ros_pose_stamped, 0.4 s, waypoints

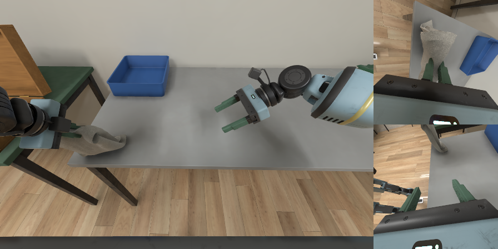R 510 -115 184, -10 82 -56, 99 12 1, 80. L 457 332 180, 48 0 -88, 88 0 48, 12. Base. Head 0 49. Camera 187 0 519, 66 0 -75, 0 -100 0
right_pose: {position: {x: 0.5102, y: -0.1154, z: 0.1842}, orientation: {x: -0.584, y: -0.663, z: -0.314, w: 0.349}}
right_gripper: {position: 0.0796}
left_pose: {position: {x: 0.4569, y: 0.3319, z: 0.1801}, orientation: {x: 0.684, y: 0.686, z: 0.176, w: 0.173}}
left_gripper: {position: 0.0123}
base: {forward: 0.0000, left: 0.0000, turn_left: 0.000}
head: {pan: -0.001, tilt: 0.848}

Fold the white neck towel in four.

right_pose: {position: {x: 0.5109, y: -0.1154, z: 0.1836}, orientation: {x: -0.584, y: -0.663, z: -0.314, w: 0.349}}
left_pose: {position: {x: 0.4577, y: 0.3319, z: 0.1799}, orientation: {x: 0.684, y: 0.686, z: 0.177, w: 0.174}}
left_gripper: {position: 0.0064}
base: {forward: -0.0004, left: 0.0000, turn_left: 0.000}
head: {pan: -0.001, tilt: 0.845}
